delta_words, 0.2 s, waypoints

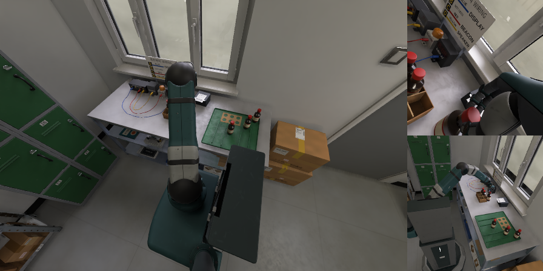R -100 644 809, 0 100 0, -4 0 100, 19, tips 15 29 124, 24 63 126, 6 63 125. Base. Head -72 54. Camera 1606, 0 81 58, 100 0 0

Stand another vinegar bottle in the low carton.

R left 52 down 1 away 21 ccw 4 close 15t502523492i499488496m500489495 B500500500
